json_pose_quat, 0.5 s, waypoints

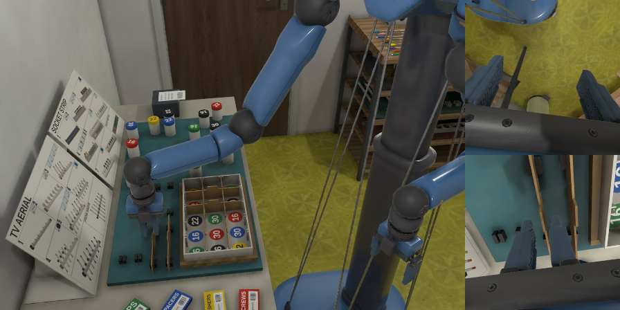R 601 -288 96, 0 0 -100, -87 50 0, 21. L 170 211 117, 0 0 -100, 5 100 0, 94. Base. Camera 885 564 1042, -44 -65 -62, -81 58 -3
{"right": {"position": [0.601, -0.288, 0.096], "rotation": [0.001, 0.499, -0.866, 0.001], "gripper": 0.021}, "left": {"position": [0.170, 0.211, 0.117], "rotation": [0.002, -0.027, -1.000, 0.001], "gripper": 0.094}, "base": [0.000, 0.000, 0.000]}

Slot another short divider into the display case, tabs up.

{"right": {"position": [0.600, -0.288, 0.063], "rotation": [0.002, 0.499, -0.866, 0.000], "gripper": 0.000}, "left": {"position": [0.169, 0.211, 0.117]}}
